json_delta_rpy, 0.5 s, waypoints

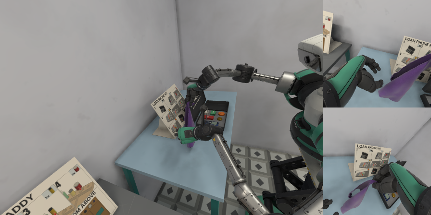R 578 -59 311, 20 -1 -98, 66 -74 14, 0, tips 15 40 125, 24 50 125, 6 49 126, -10 43 56, -22 42 51. L 580 61 190, 29 -70 -65, -92 -38 0, 27, tips 15 -26 124, 24 -69 125, 6 -68 125, -10 -40 66, -22 -39 60. Base. Camera 346 658 669, 45 -77 -44, -89 -44 -15

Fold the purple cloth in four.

{"right": {"position": {"x": 0.0, "y": 0.0, "z": 0.1}, "thumb": {"thumb_x": 0.6, "thumb_y": 16.0, "thumb_z": -5.8}, "index": {"index_x": -2.5, "index_y": -6.0, "index_z": -2.7}, "middle": {"middle_x": -0.4, "middle_y": -7.7, "middle_z": -3.9}, "ring": {"ring_x": 0.0, "ring_y": -0.3, "ring_z": -0.1}, "little": {"little_x": 0.4, "little_y": 0.0, "little_z": 0.1}}, "left": {"thumb": {"thumb_x": 0.1, "thumb_y": 0.1, "thumb_z": 0.0}, "index": {"index_x": 0.0, "index_y": -0.2, "index_z": 0.0}, "middle": {"middle_x": 0.0, "middle_y": 0.7, "middle_z": -0.4}, "ring": {"ring_x": -0.1, "ring_y": 0.0, "ring_z": 0.1}, "little": {"little_x": 0.2, "little_y": 0.0, "little_z": 0.1}}, "base": {"forward": 0.0, "left": 0.2, "turn_left": 0.0}}
